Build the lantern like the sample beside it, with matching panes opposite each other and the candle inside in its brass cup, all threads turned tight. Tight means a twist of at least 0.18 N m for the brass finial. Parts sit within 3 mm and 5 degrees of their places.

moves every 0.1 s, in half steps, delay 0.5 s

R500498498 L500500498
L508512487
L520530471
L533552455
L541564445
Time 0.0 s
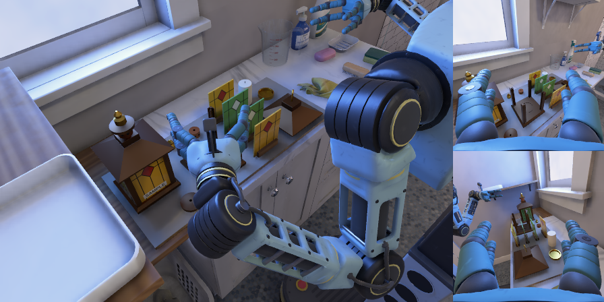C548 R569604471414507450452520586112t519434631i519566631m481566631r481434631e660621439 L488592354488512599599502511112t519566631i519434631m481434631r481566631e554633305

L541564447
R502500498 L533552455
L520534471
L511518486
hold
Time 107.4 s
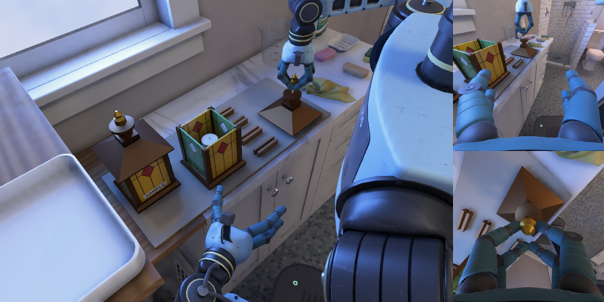C548 R543635436499600501598501480019t519483630i519517631m481507627r481494627e619571438 L505633335539524589591500460112t519566631i519434631m481434631r481566631e553633259

hold
hold
R499498496
hold
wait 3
R498500498
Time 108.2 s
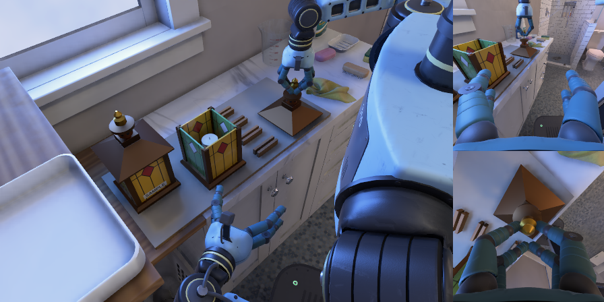C548 R543636436500600501598500480019t519483630i519517631m481507627r481494627e618571438 L504634335539524589591500460112t519566631i519434631m481434631r481566631e553633259

R496504497498500500500
R496508497
R498510498
R500510498
R502510498
R502508498
R500508498
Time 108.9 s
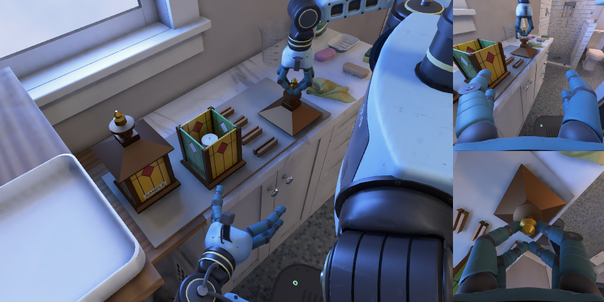C548 R542637436500600500598500480019t519483630i519517631m481507627r481494627e618571439 L504634335539524589591500460112t519566631i519434631m481434631r481566631e553633259

R500506498
hold
hold
R494500501500548500500
R485500505500596500500
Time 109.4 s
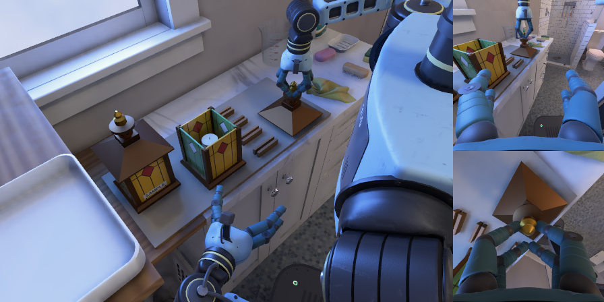C548 R542639436500600500598500480019t519483630i519518631m481507627r481494627e617571439 L504634335539524589591500460112t519566631i519434631m481434631r481566631e553633259

R482500509500630500500
R483500513500640500500
R487500516500642500500e487506504
R490500519500642500500
R496500520500642500500
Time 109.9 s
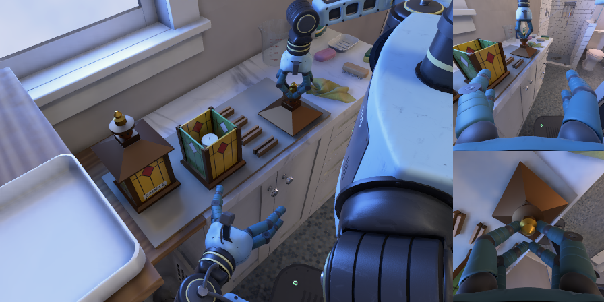C548 R542640436500600500596500473019t519483630i519517631m481507627r481494627e617571439 L504634335539524589591500460112t519566631i519434631m481434631r481566631e553633259

R502500521500644500500
R507500520500644500500
R511500518500642500500e512504492
R515500515502642500500e516504491
R518500512502642500500e516506489
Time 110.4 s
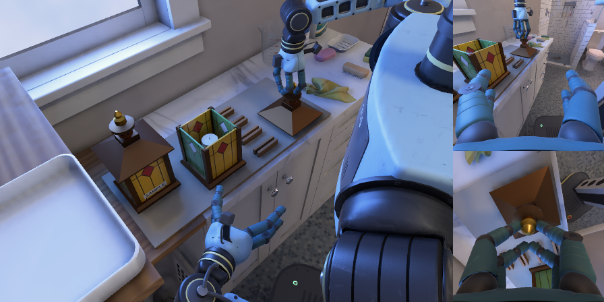C548 R538640440500600500526500403019t519483630i519517631m481507627r481494627e613571441 L504634335539524589591500460112t519566631i519434631m481434631r481566631e553633259

R521500506500642500500e519504487
R522500502500642500500e523504486
R523500498500642500500e521504486
R522500492500642500500e519504485
R521500488500644500500e519504485
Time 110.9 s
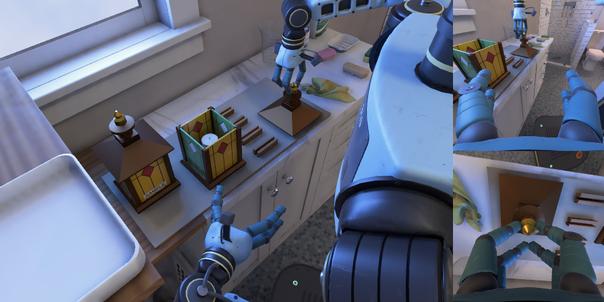C548 R540640444500600499426500433019t519483630i519517631m481507627r481494627e615571441 L504634335539524589591500460112t519566631i519434631m481434631r481566631e553633259

R517500483500644500500e517502487
R514500480500642500500e514504488
R510500478500642500500e512504490
R504500476500642500500e505504495
R501500476500642500500e505506497
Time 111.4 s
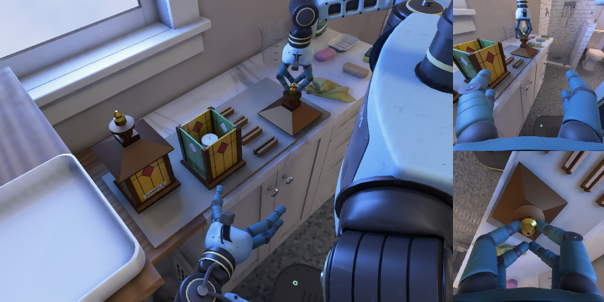C548 R545640445500600500406500534019t518483630i519517631m481507627r481494627e619572437 L504634335539524589591500460112t519566631i519434631m481434631r481566631e553633259

R494500477500642500500e500506502
R490500478498644500500e491504506
R486500479498644500500e488502510
R485500483500636500500e484500511
R488500490500594500500e488502508
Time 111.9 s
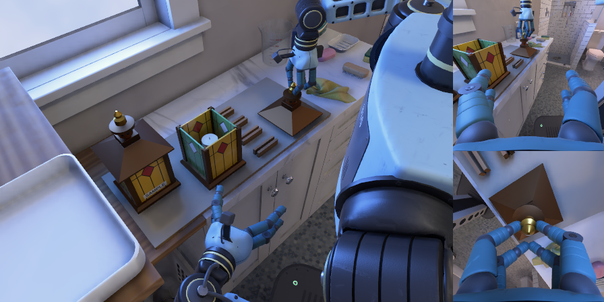C548 R548640441500600500487500599019t518483630i519518631m481507627r481494627e623573435 L504633335539524589591500460112t519566631i519434631m481434631r481566631e553633259

R493500495500548500500
hold
hold
R500500498
Rt500508498i500487496m500497499r500503499
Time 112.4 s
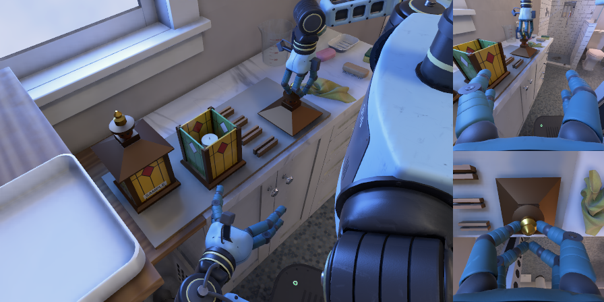C548 R546640437500600500581500558019t518483630i519517631m481507627r481494627e621574436 L505633335539524589591500460112t519566631i519434631m481434631r481566631e553633259

R500496498t500503500i500496499m500499500r500501500
R500494498500492500500t500499500i500501500m500501500r500499500
R506494503500450500500t500497500i500503500m500503500r500497500
R513496508500404500500t500495499i500505499m500505500r500495500
R514496513500372500500t500493499i500506499m500512502r500487502e514500490
R514498515500362500500t500495500i500504500m500513503r500486503e510502492
R509498518500358500500t500498501m500511503r500488503e507500495
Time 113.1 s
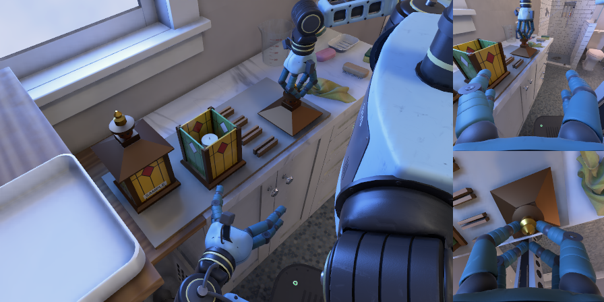C548 R545640436500600500592500540020t518482631i519518631m481507627r481494627e620574437 L504634335539524589591500460112t519566631i519434631m481434631r481566631e553633259

R504500521500356500500m500507502e504496499
R500500520502356500500m500504501r500496501e498496502
R494500519502356500500e491498506
R491498517500356500500r500498501
R487498516500358500500
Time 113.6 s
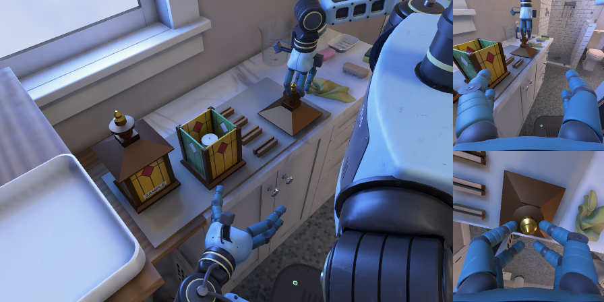C548 R547639439500600500546500589033t518475630i519524630m481517629r481483629e622573435 L504634335539524589591500460112t519566631i519434631m481434631r481566631e553633259

R482498511500358500500m500501500
R478498506500356500500
R477498502502356500500e477500514
R478498498502356502500e479502512
R479498492500358502500e482502511
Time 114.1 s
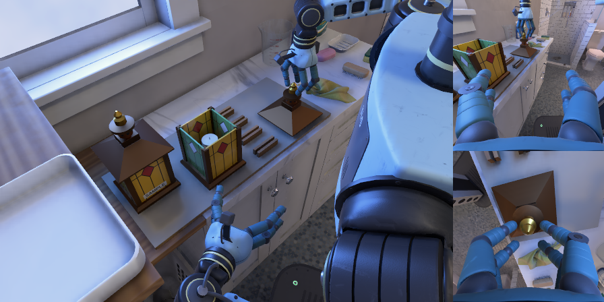C548 R546639444500600499434500575034t518475631i519525631m481524631r481476631e621572436 L504634335539524589591500460112t519566631i519434631m481434631r481566631e553633259

R480498488500358500500e481498513
R483500485500358500500e484498511
R485500481502356500500e486496510
R490498476502356500500e491500504
R495498475500356500500
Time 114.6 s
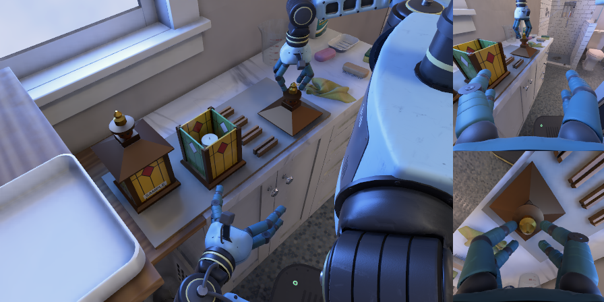C548 R542639445500600500401500486034t518475631i519525631m481525631r481475631e617572439 L504634335539524589591500460112t519566631i519434631m481434631r481566631e553633259

R501498474500358500500
R507498475500358500500
R510498478500358502500
R514498480500356500500e514502490
R517500483500356500500
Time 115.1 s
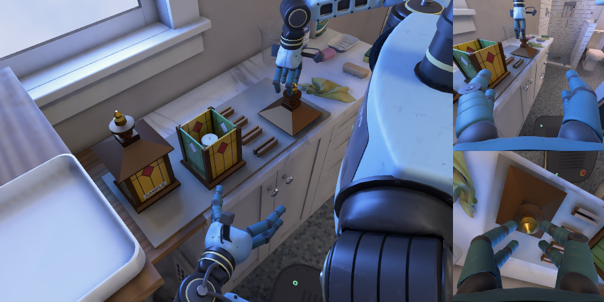C548 R538639442500600500467500405034t518475631i519525631m481525631r481475631e614571441 L504634335539524589591500460112t519566631i519434631m481434631r481566631e553633259

R519498487500364500500
R516500491500406500500
R509498494500452500500
R503498496
hold
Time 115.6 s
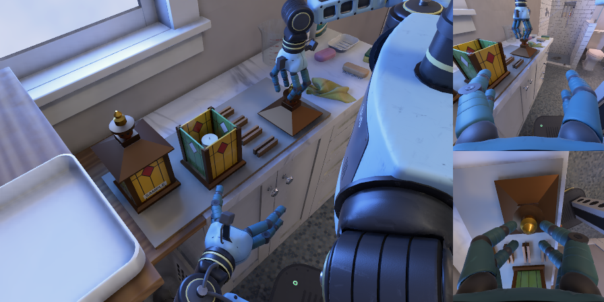C548 R539639438500600500569500428034t518475631i519525631m481525631r481475631e615571441 L504634335539524589591500460112t519566631i519434631m481434631r481566631e553633259

hold
R500502498t500506500i500495501m500495501r500507500
Rt500511500i500489501m500489501r500512500
Rt500503499i500496499m500497499r500505499
R500502498t500510497i500485495m500485495r500515495
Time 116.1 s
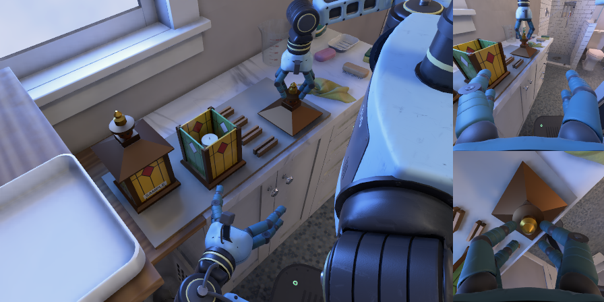C548 R542639436500600500599500483034t518475631i519525631m481525631r481475631e617570439 L504634335539524589591500460112t519566631i519434631m481434631r481566631e553633259

Rt500517493i500475489m500477489r500524489
R500500498t500521490i500469484m500471485r500529484
Rt500520491m500480489r500520488
R500498498502508500500t500520491i500468484m500482490
R494500501502548502500
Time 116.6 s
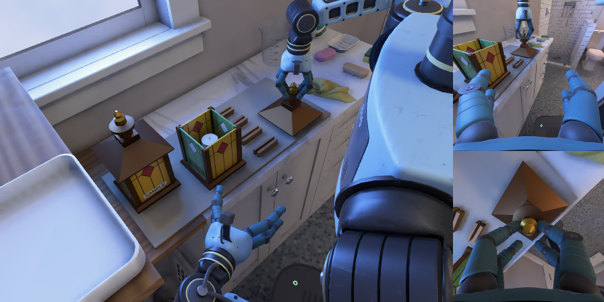C548 R542640436500600500599500483023t518481631i519520631m481518631r481483631e617570439 L504634335539524589591500460112t519566631i519434631m481434631r481566631e553633259

R487502504500594502500
R484502509500628500500e484506507
R483500513500640500500e484508509
R487500516500644500500
R490500519500644500500
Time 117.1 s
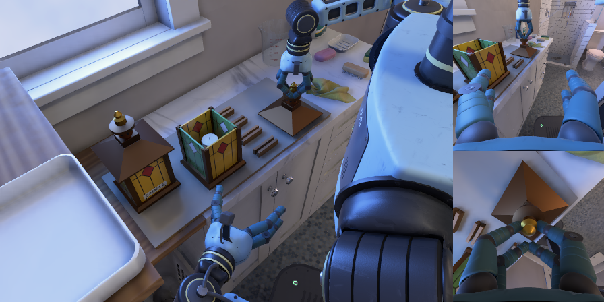C548 R542640436500600500598500482018t518484630i519518631m481506626r481495626e617570439 L504634335539524589591500460112t519566631i519434631m481434631r481566631e553633259

R496500520500644500500
R500500520500644500500
R505500519500644500500e507504495
R509500518500642500500e514508492
R514500515502642500500
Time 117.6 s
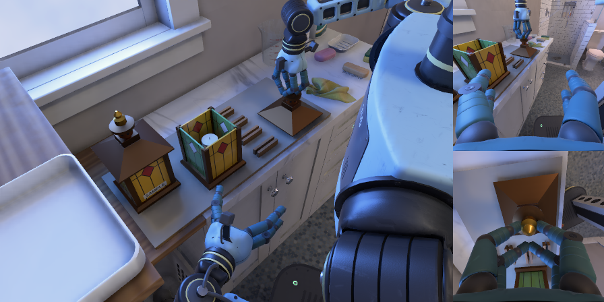C548 R539640439500600500548500412018t518484630i519518631m481506626r481495626e614571441 L504634335539524589591500460112t519566631i519434631m481434631r481566631e553633259

R516500511502644500500
R521502508500644500500
R522502504500644500500
R523500498500644500500e521508484
R522500494500644500500
